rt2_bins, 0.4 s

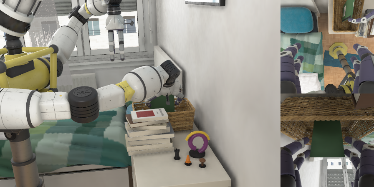R 698 417 181, -26 70 -67, -94 -35 -1, 140, tips 29 -84 235, 29 82 235, -29 85 235, -29 -85 234. L 402 517 430, 0 0 -100, 33 -94 0, 202, tips 29 117 235, 29 -117 234, -29 -117 234, -29 117 234. Camera 1059 -1249 763, -27 91 -30, 96 27 -6

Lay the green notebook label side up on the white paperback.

0 128 128 138 128 128 128 93 128 130 129 128 117 129 128 117 129 128 138 129 128 128 128 128 128 128 0 128 128 128 128 128 128 128 128 128 128 128 128
